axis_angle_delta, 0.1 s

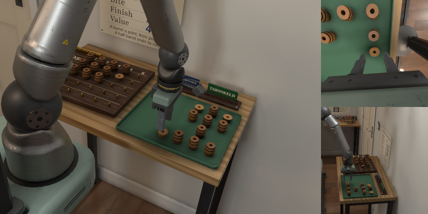R 355 -170 921, 0 0 -100, -100 -5 0, 46. Base. Camera -352 -443 1526, 75 31 -59, 44 -89 9

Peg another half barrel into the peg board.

position: 0.0 0.0 -0.9; rotation: -0.64 0.39 -0.67 0.1
base: 0.0 0.0 0.0
